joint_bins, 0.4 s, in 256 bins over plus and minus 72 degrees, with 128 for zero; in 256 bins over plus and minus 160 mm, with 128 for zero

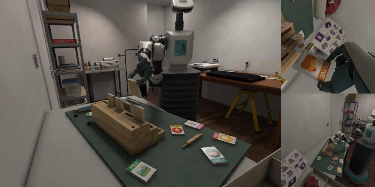R joints 36 2 103 -3 -76 -69, 628 -303 267, 56 -64 -53, 71 70 -8, 34, tips 15 12 124, 16 78 125, 6 45 63, -10 43 56, -22 42 51. Torso joints 395. Base. Camera 1225 -245 387, -96 -6 -29, -5 100 -4

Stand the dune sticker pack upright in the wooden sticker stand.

117 129 121 128 144 129 50 128 128 128 128 128 128 128 128 128 128 128 128 128 128 128 128 128 128 128
